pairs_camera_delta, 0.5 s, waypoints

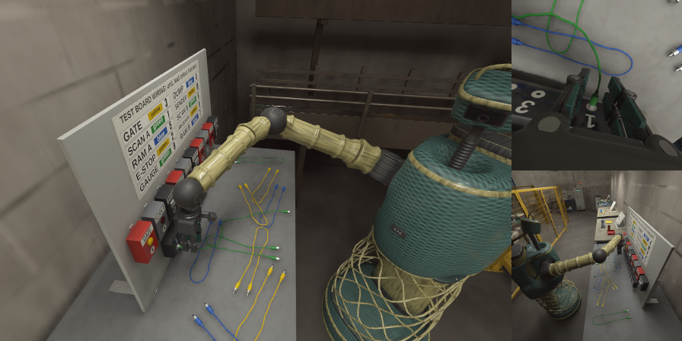R -224 252 873, -10 80 59, -12 58 -81, 34. Base. Camera 831, 2 -81 -58

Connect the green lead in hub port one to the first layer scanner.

position x=+82 y=-51 z=+29 rotation rx=+0.7 ry=-19.6 rz=-15.7
